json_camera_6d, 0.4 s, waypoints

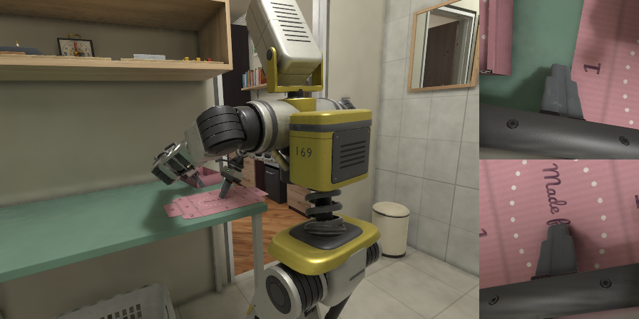R -74 152 1031, -42 91 -4, -45 -17 88, 0. L -176 116 1129, 50 73 47, 44 25 -86, 0. Base. Camera 372, -5 -98 -20
{"right": {"position": [-0.074, 0.152, 1.031], "rotation": [-0.789, -0.386, -0.478, -0.448, -0.171, 0.878], "gripper": 0.000}, "left": {"position": [-0.176, 0.116, 1.129], "rotation": [0.745, -0.636, 0.200, 0.442, 0.247, -0.862], "gripper": 0.000}, "base": [0.000, 0.000, 0.000]}

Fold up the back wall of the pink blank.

{"right": {"position": [-0.072, 0.167, 1.033], "rotation": [-0.799, -0.370, -0.473, -0.447, -0.160, 0.880], "gripper": 0.000}, "left": {"position": [-0.175, 0.137, 1.133], "rotation": [0.744, -0.637, 0.200, 0.442, 0.245, -0.863], "gripper": 0.000}, "base": [0.000, 0.000, 0.000]}
